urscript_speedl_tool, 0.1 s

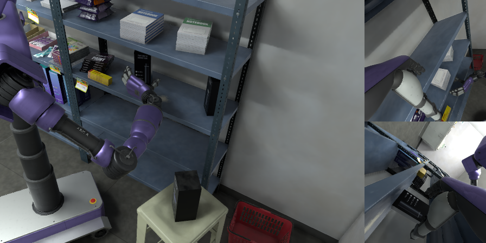R -166 1015 1628, 19 2 98, -98 -1 19, 160, tips 26 -11 218, 37 175 220, 7 175 220, -21 176 213, -49 176 183. L -376 368 1598, 0 100 0, -88 0 -48, 168, tips 26 19 216, 37 -182 218, 7 -183 219, -22 -184 213, -49 -181 180. Camera 1141, 5 64 77, 100 -8 0

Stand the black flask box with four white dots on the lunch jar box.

speedl(in_tool([-0.011, 0.018, 0.038, -0.04, 0.03, 0.03]), a=5) # right
rq_move(12) # right
set_thumb([0.000, 0.000, 0.000]) # right
set_index([0.000, 0.000, 0.000]) # right
set_middle([0.000, 0.000, 0.000]) # right
set_ring([0.000, 0.000, 0.000]) # right
set_little([0.000, 0.000, 0.000]) # right
speedl(in_tool([0.000, 0.000, 0.000, 0.00, 0.00, 0.00]), a=5) # left
rq_move(0) # left
set_thumb([0.000, 0.000, 0.000]) # left
set_index([0.000, 0.000, 0.000]) # left
set_middle([0.000, 0.000, 0.000]) # left
set_ring([0.000, 0.000, 0.000]) # left
set_little([0.000, 0.000, 0.000]) # left
